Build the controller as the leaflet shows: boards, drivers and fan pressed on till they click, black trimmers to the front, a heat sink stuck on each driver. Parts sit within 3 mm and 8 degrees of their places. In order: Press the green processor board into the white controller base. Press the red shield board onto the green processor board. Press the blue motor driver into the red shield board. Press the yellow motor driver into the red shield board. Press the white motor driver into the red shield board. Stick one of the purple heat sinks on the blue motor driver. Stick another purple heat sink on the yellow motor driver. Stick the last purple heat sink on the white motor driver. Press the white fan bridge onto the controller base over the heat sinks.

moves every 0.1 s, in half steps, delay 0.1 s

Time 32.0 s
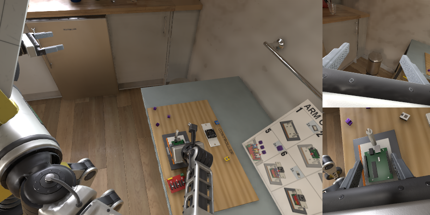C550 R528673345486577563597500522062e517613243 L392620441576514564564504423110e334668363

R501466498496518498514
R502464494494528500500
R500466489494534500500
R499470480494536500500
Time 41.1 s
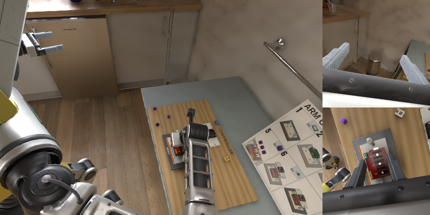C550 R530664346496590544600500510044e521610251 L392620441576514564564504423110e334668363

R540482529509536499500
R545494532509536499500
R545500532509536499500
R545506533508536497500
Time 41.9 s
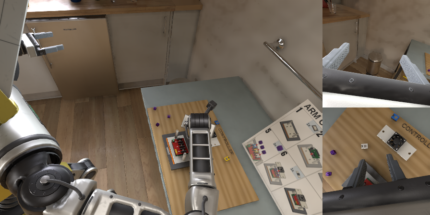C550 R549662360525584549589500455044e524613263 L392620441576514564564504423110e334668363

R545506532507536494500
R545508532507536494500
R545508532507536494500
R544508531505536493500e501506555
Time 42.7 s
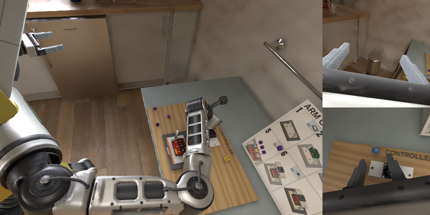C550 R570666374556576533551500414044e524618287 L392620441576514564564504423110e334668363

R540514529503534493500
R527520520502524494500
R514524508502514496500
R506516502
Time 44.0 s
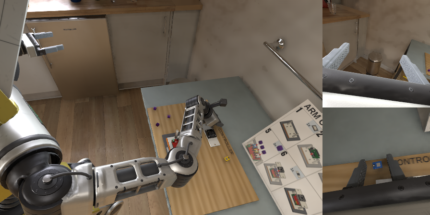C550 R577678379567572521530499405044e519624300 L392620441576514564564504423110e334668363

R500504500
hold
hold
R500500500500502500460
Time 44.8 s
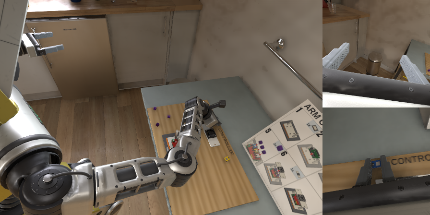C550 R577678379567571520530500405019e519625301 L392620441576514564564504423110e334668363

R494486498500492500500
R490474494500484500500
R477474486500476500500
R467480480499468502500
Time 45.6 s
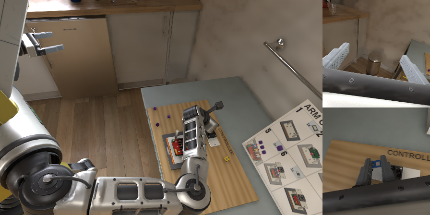C550 R565671372554571545564500423019e524620277 L392620441576514564564504423110e334668363

R459490474499462502500e503478441
R459488474500464500500
R459488474500464500500
R458490476500464500500
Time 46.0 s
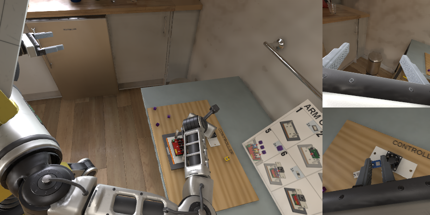C550 R556668366539572558583499444019e524616264 L392620441576514564564504423110e334668363

R460488477500464500500
R460490475499464502500
R459490474499464502500
R459488474500464500500
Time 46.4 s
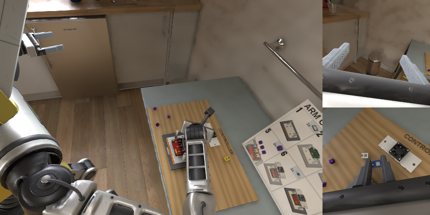C550 R547666361522572566595500469019e522613255 L392620441576514564564504423110e334668363

R459488474500464500500
R459490474500462500500
R458490476500462500500
R458492476497464501500
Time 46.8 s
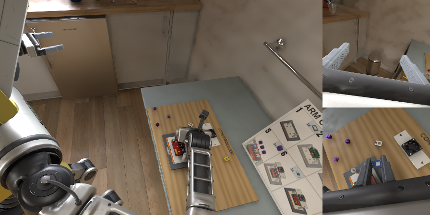C550 R537663355503572570600500496019e520611248 L392620441576514564564504423110e334668363

R458496476500464500500
R460502475500464500500
R473516482500474500500
R486526492500486500500
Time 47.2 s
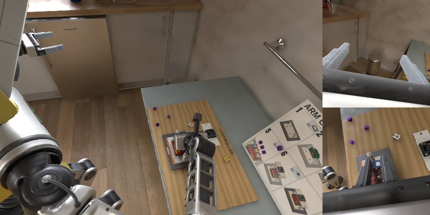C550 R529664350486572568598500520019e518611244 L392620441576514564564504423110e334668363

R494522498500492500500
hold
hold
hold
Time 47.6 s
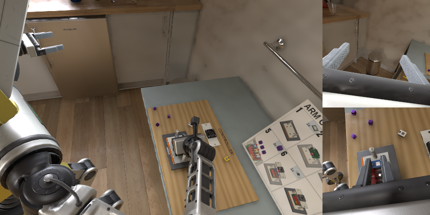C550 R529667350484572568597500524019e518612245 L392620441576514564564504423110e334668363

R502502501497502501500
R502504501
R500506500500502500500
R500508500
R501510498
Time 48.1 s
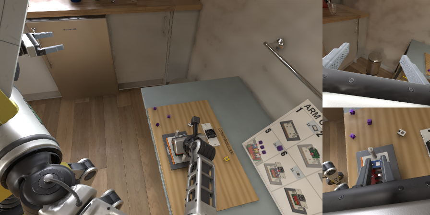C550 R529668350484572567597500522019e518613245 L392620441576514564564504423110e334668363

R500510500
R500510500
R500506500
R500506500
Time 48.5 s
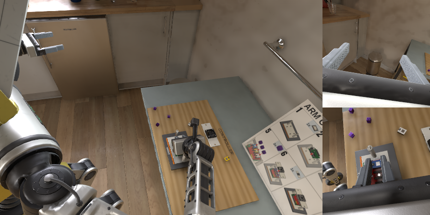C550 R529669350485572568598500522019e518613245 L392620441576514564564504423110e334668363

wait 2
R500502500
R500500500498500499514
R500500500498500499505
R496498498499500502500
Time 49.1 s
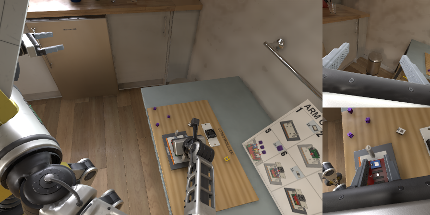C550 R529669350485572567598500522024e518613245 L392620441576514564564504423110e334668363

R500484500500506500500
R502474501500514500520
R508474497500526500500e495480485
R513480495500534500500
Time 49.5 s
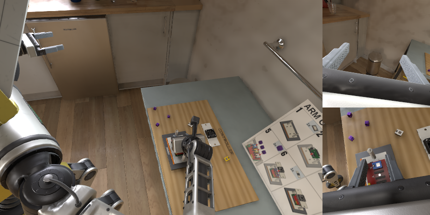C550 R530665350492572568599500511044e518611243 L392620441576514564564504423110e334668363

R520488493500536500500
R523494492500538500500
R523496492500538500500
R523498490499538502500
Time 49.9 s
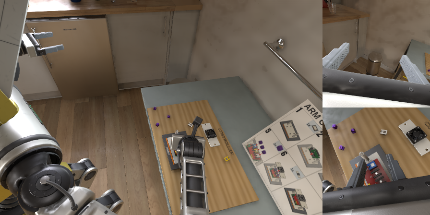C550 R534663348512572568598500483044e517609241 L392620441576514564564504423110e334668363

R525500491499538502500
R525502493500538500500
R523502492500538500500
R525500491500540500500
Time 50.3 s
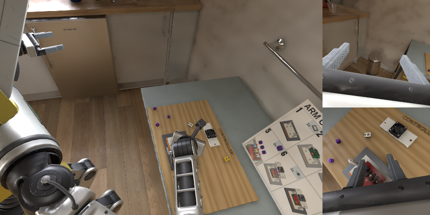C550 R539663346531573561589500455044e517610242 L392620441576514564564504423110e334668363

R525500491500540500500
R523502492500538500500
R523502492500538500500
R523502492500538500500
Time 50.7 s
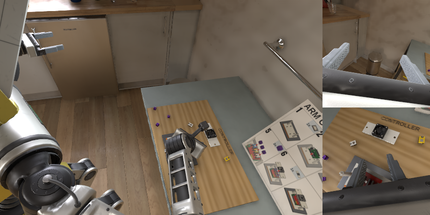C550 R545663344547573550572500431044e519612246 L392620441576514564564504423110e334668363

R525504491500538500500
R523504490499538502500e511504531
R523502490499538502500e512502535
R525500493498538499500
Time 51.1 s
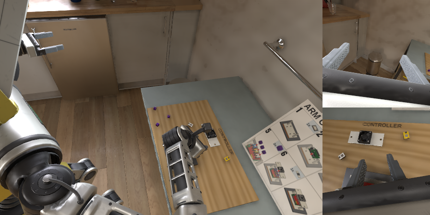C550 R550664342559573534549501413044e521613252 L392620441576514564564504423110e334668363

R523502492498538499500
R523502492500536500500
R523502490500536500500
R523502490500538500500
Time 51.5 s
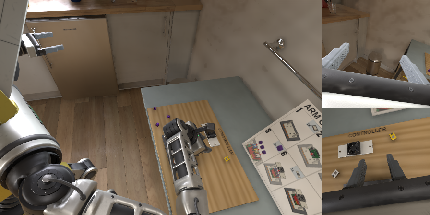C550 R555664340566573516523500403044e523616260 L392620441576514564564504423110e334668363

R523502492500538500500
R523502492500538500500
R523502490500538500500
R525502491500538500500
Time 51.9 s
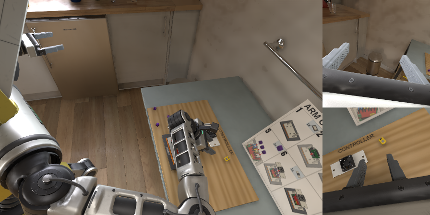C550 R561665338568573496493501400044e524618269 L392620441576514564564504423110e334668363

R525502493500536500500
R523502492500536500500e502496542
R523502492500538500500e500498541
R523502490499538502500
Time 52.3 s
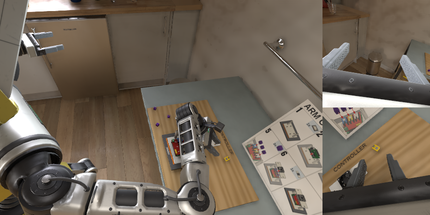C550 R566665336564574477465501406044e524618278 L392620441576514564564504423110e334668363

R523504490499538502500
R523502492500536500500e498492542
R523502492500536500500e497486544
R523502490500538500500
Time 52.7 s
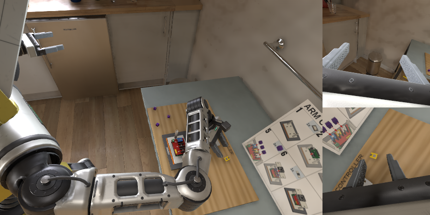C550 R571666334553574459439500420044e524617287 L392620441576514564564504423110e334668363

R523504492500538500500
R523506492500536500500
R523506492500536500500
R522508494501534498500
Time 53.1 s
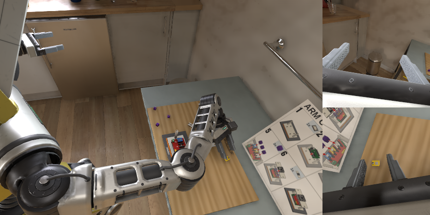C550 R576667332539574446419499441044e521617299 L392620441576514564564504423110e334668363

R514514497501524498500
R506520496500514500500
R503514497500506500500
hold
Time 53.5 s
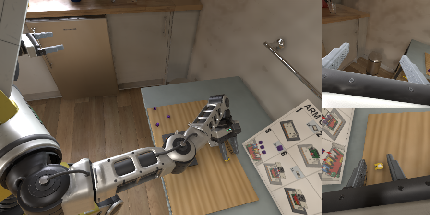C550 R578670331532574441412500452044e517618308 L392620441576514564564504423110e334668363

hold
R499526502
R497548501
R498540499498500499500
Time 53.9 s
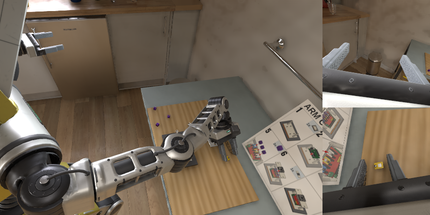C550 R578676332532574441412500452044e516621309 L392620441576514564564504423110e334668363

R500516500
R500504500
hold
hold
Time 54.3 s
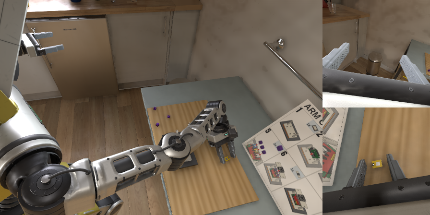C550 R578678332532574441412500452044e515622310 L392620441576514564564504423110e334668363

R500500500500500500460
R500500500500500500460
R500500500500500500467
hold
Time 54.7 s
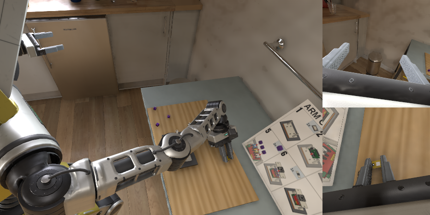C550 R578678332532574441412500452019e515622310 L392620441576514564564504423110e334668363

R499498502
R499490502500492500500
R497482501500482500500
R491480501500474500500
R483484504500468500500
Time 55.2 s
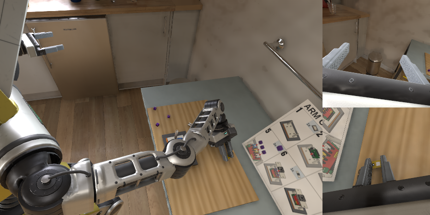C550 R577675332540574445419500442019e519621301 L392620441576514564564504423110e334668363

R479490504500464500500
R477492504499462502500
R478492506499462502500
R477492508500464500500
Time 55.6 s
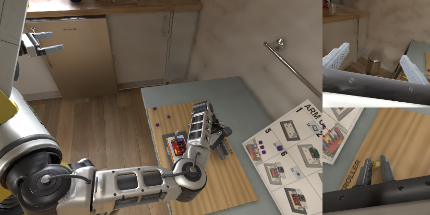C550 R572673333554574459439500421019e523620288 L392620441576514564564504423110e334668363

R478494506500464500500
R479494504499462502500
R478494506499462502500
R478492506500464500500
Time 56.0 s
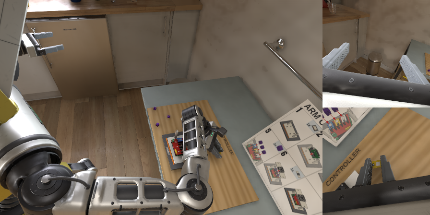C550 R567671335563574475464500407019e524618278 L392620441576514564564504423110e334668363

R478494506502464501500
R478494506502462501500
R478494506500462500500
R478494506500462500500
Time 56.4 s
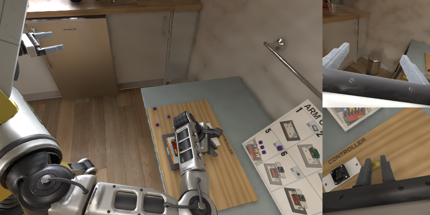C550 R562670336567574495492500400019e524616268 L392620441576514564564504423110e334668363

R478494506500462500500
R478494506500464500500
R478494506499464502500
R478494506499462502500
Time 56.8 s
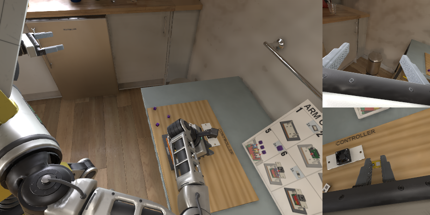C550 R557668337566574514521500402019e523615259 L392620441576514564564504423110e334668363

R478494506500462500500
R477494508500462500500
R478494506500462500500
R476494505500464500500
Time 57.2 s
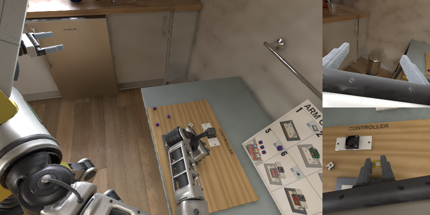C550 R552667339559574532548499412019e520613250 L392620441576514564564504423110e334668363

R476494505502464501500
R478494506502462501500
R478494506500462500500
R478494506500462500500
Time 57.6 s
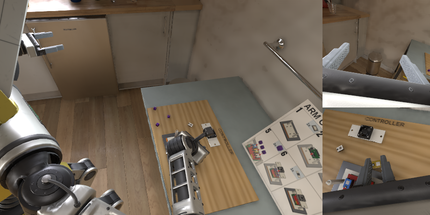C550 R547665340547574548571500430019e518611243 L392620441576514564564504423110e334668363

R478494506500462500500
R478494506500462500500
R478494506499464502500
R478494506500464500500
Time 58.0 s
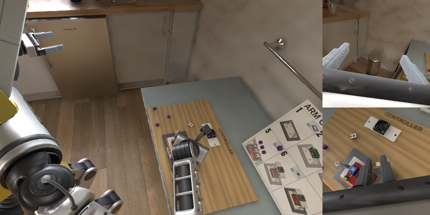C550 R542664342532574559588500453019e515609239 L392620441576514564564504423110e334668363

R478494506500462500500
R476494505500462500500
R478496506500462500500
R478496506500462500500e504492502
